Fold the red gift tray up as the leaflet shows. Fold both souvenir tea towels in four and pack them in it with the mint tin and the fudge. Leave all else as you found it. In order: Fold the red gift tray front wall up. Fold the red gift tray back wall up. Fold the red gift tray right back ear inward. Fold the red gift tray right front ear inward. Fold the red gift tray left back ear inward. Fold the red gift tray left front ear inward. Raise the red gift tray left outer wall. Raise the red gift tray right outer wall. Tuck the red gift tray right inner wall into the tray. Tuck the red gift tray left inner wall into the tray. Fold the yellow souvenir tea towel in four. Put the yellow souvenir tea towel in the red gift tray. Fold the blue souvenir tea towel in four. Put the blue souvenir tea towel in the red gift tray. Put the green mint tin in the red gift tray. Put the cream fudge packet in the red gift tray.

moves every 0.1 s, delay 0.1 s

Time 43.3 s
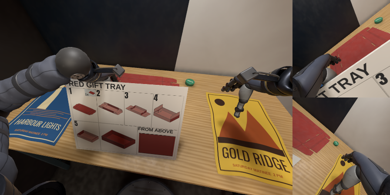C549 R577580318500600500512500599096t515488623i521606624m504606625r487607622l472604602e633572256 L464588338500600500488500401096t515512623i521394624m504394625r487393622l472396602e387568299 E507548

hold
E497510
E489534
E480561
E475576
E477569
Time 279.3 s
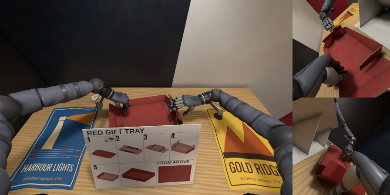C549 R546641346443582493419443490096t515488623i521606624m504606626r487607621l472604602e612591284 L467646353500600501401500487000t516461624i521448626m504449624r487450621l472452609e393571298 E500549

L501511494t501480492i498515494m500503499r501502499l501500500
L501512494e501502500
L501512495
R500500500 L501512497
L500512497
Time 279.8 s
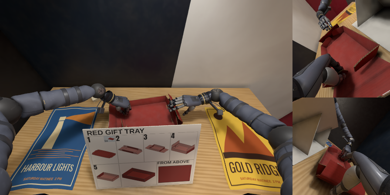C549 R546641346443582493419443490096t515488623i521606624m504606626r487607621l472604602e612591284 L468651350500600501401500487000t515461624i520448626m504448624r488450621l473451609e393572298 E500549

L500508498
hold
hold
hold
L499502500t501481492i500517493m500503499r500501500
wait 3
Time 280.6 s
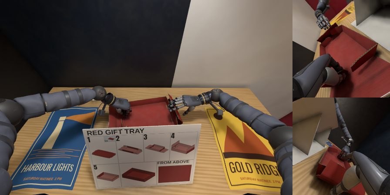C549 R546641346443582493419443490096t515488623i521606624m504606626r487607621l472604602e612591284 L468654349500600501401500487000t515460623i518448626m504448624r487450621l473451609e393573298 E500549

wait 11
Lt501482493i501518493m500502500r500502499l499501500
hold
hold
Lt500480492i497513495
Li496511496l501500499
hold
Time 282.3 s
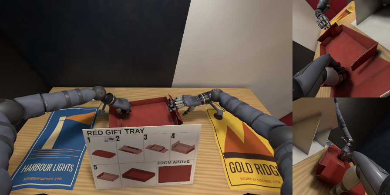C549 R546641345443582493419443490096t515488623i521606624m504606626r487607621l472604602e613591284 L468654349500600501401500487000t517462624i524450626m504449625r487450621l472452609e393573298 E500549

hold
Lt499480492i496513495l501501500
hold
hold
Li499515494l502501500
Rt500508502i500494502m500497500r500496500l500498501 Lt502477490i500517492m500503498
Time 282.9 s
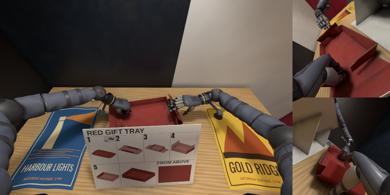C549 R546641346443582493419443490096t515488623i521606624m504606626r487607621l472604602e612591284 L468654349500600500401500487000t515461624i519449626m504449625r487450621l473452609e393573298 E500549

R498500503500497500500t500517502i500484502m500488500r500488500l501492504 L500502501t504466482i500524488m501506497r501503499l502501499
R496500505500495500500t500517501i500485501r500488500 L500503501t506463479i501527486m501507496l500501499
R494500506t500512500m500489500r500488500 Lt505463479i498527486m501508496r501504498
R494501504500499500500t499510500i500493499m500489500r500488500l500495502 L500503500i497526486
R495501501t499513500i500490500m500488500r500488500l500489503e498498504 Ll499501500
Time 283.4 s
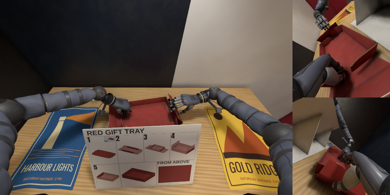C549 R545641347443582490419442486072t516505624i521590626m504595626r487594621l473597606e609591287 L468654349500600500401500487000t515460623i521448626m505449625r488451621l474452609e393574298 E500549

R496501500t499502500i500489500m500488500r500488500l500487503
R495501500i500494500m500489500r500494500
R495502499t500504500i500500499m500501500 L499502500
R495502499i500502500
R495503499t500507500
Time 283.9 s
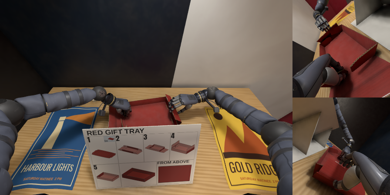C549 R543641347443582490419443486054t515510624i521579625m504579626r487580622l473583609e609591288 L468654349500600501401500487000t515460624i522448626m505449625r488451621l473452609e393574298 E500549

R494503499t500508499i500497500m500498499l500499500
R494503499t500507499i500495499r500496500l500495500
R494504499t500508499i500494499m500495499
R494503499t500508499i500494500m500495500
R494503499t500508499i500495500
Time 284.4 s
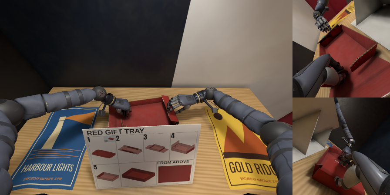C549 R541642347444582490419443486042t515522623i521577625m504581625r487578622l473579609e608591288 L468654349500600501401500487000t515460624i522448626m505449625r488451621l473452609e393574298 E500549

R494503499t500494501i500501501m500497501
R496503500500500498500t499491502
R498503500501500496500t499488502
R499504500501500495500t499489501
R499502500501500495500
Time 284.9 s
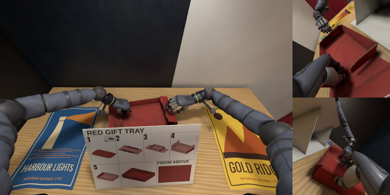C549 R539643347447584491417446485045t515516625i521576626m504576625r487577622l473578609e608591289 L468655349500600501401500487000t516460623i522448626m505449625r488451621l473452609e393574298 E500549

R499502500501500495500t500501500
R499501500501500495500t501504500 Lt505463479i496527486r501502499l501501499
R498501500500500495500
R498501500501500495500
hold
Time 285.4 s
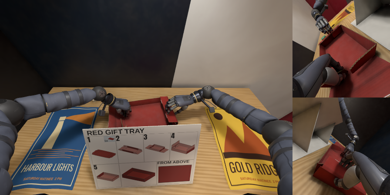C549 R539644347454588492413453485045t515516625i521576626m504576625r487577622l473578609e609589289 L468655349500600501401500487000t516460624i522448626m505449625r488451621l474453608e393574298 E500549

R500501500500500499500m501500500
hold
hold
R497502500500500496500
R495502499501500493500
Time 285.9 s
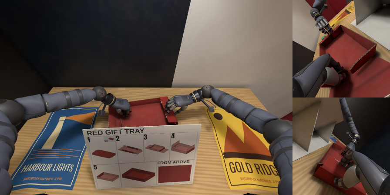C549 R539644347457590493411456485044t515517625i521576626m505576625r487577622l473578609e609589289 L468655349500600501401500487000t516460624i522448626m505449625r488451621l474453608e393574298 E500549

R495502499502500493500t500501500
R497503500502500493500m499500500
R497503500501500493500t500502499e501491505
R497503500501500493500
R497503500501500492500
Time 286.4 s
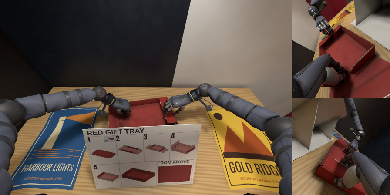C549 R537645347468595495407467484044t515517625i521576626m504576625r487577622l473578609e610586291 L468654349500600501401500487000t516460624i522448626m505449625r488451621l474453608e393574298 E500549

R498503500501500492500
R498503500501500493500
R498503500501500493500
R498504500502500492500m500499501
R498504500502500493500t499501501
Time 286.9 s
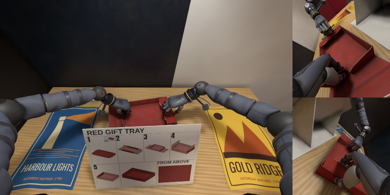C549 R537646346481598497403481483044t515518624i521576626m504577625r487577622l473578609e610582293 L468654349500600501401500487000t516460624i522448626m505449625r488451621l474453608e393574298 E500549

R499503500501500495500
Rm500499501
hold
R501503500499500500500
Lt505464480i496528485r500501499l500500501
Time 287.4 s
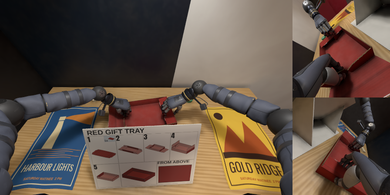C549 R536646346488599499402488483043t515518625i521576626m504575625r487577622l473578609e610581294 L468654349500600501401500487000t516460624i522448626m505449625r488451621l474453608e393574298 E500549

hold
Lt503472486i497522490m500506497l500500499
Rt500502499 L500500500499499500500t501490496i499508497m500502499r500501500l499499500
L500498500499498500500t500501500i500499500m500499500r500499500l499498500
L500496500500498500500t500502500i500498500m500498500r500498500l500498500
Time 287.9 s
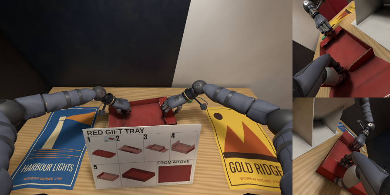C549 R536646346487599498402487483043t515518625i521576626m504576625r487577622l473578609e610581294 L468654349500600500401500486000t516461624i521448626m505449625r488450621l473451609e393574298 E500549

L500496500500498500500t500502500i500496501m500497500r500497500l500497500
L500496500500498500500t500503500i500496500m500496500r500496500l500496500
Rm501500500 L500495499500498500500t500512500i500483500m500488500r500488501l499486501
L500497492t500512500i499488498m500486500r500490500l499482500
L500499485t500509500i500489499r500487501
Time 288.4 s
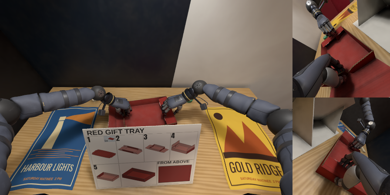C549 R536646346487599498402487483043t515518624i521576626m504576625r487577622l473578609e610581294 L468652348500600500402500483015t515469624i522438627m505440625r488442621l473442609e392572297 E500549

Rt501501500m500500501 L501499481m499494500l500491500e491492494
L501499480l500496500
L501500480
Rt500501500m499500500 L501501480r500499500
L501500480
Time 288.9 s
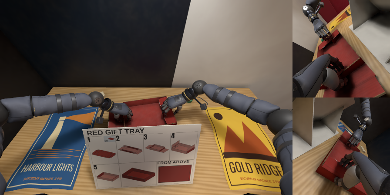C549 R536646347487599498402487483043t515518624i521576626m504576625r487577622l473578609e610581294 L468652338500600500402500482029t515476624i521431625m504431625r488432622l473429609e388569294 E500549

L501500481
L501500488
Rm500500501
hold
hold
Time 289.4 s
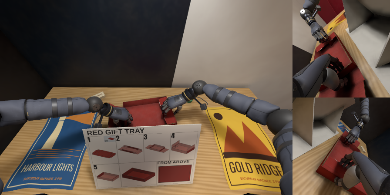C549 R537646346487599498402487483043t515518624i521576626m504576625r487577622l473578609e610581294 L469652331500600500402500483029t515476624i521431625m504431625r488431622l473429609e385568292 E500549

hold
Lt500497500i500505500m500504500r500504500l500504500
Lt500496500r500505500l500505500
Li499506500m500504501r500505500l500505500
Rm500500501 Lt499497501i499506500m500504501r500505500l500505500
Rt500501501 Lt499497501i500506500m500505500r500505500l500505500
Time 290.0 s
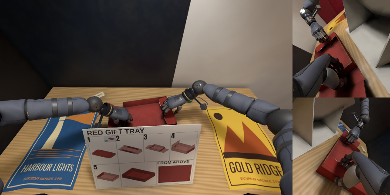C549 R536646346487599498402487483043t515518624i521576626m504576625r487577622l473578609e610581294 L469652331500600500402500483022t516472624i521436626m504435625r488436622l473433609e385568292 E500549

Lt500497501i500506500m500506500r500505500l500505500
Lt500494500i500506500m500506500r500505500l500505500
Rt500501500 Lt500493500i500506500m500506500r500505500l500505500
Lt500493499i500504499m500506499r500505500l500505500
Lt500494499i500501499m500506499r500505500l500505500
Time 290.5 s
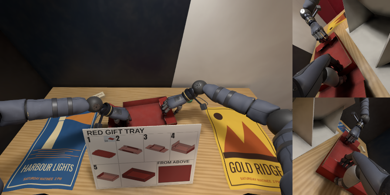C549 R536646346487599498402487483043t515518625i521576626m504576625r487577622l473578609e610581294 L469652331500600500402500483008t515466625i521443626m504443626r488443622l473441609e385568292 E500549

Rt500501499 Lt500494499m500501499r500505500l500505500
Lt500496500r500501500
Lt500499500m500502499r500502499l500503500
Lt501494498i500505499m501505499r500503498l500503500
Lt501487495i499509497m501507498r500504498
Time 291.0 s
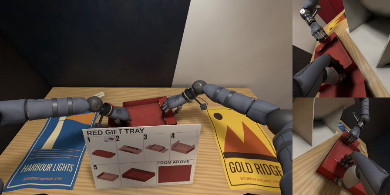C549 R536646346487599498402487483043t515518624i521576626m504576625r487577622l473578609e610581294 L469652331500600500402500483001t515460625i521444625m504444626r488446623l473447609e385568292 E500549

Lt502481491i499512495m501508496r501504498
R501502500499500503500
R502501500498500506500 Lt502481492m500508496l500501500
R503501500498500508500 L499499500
R503499501498500508500 Lm500507497
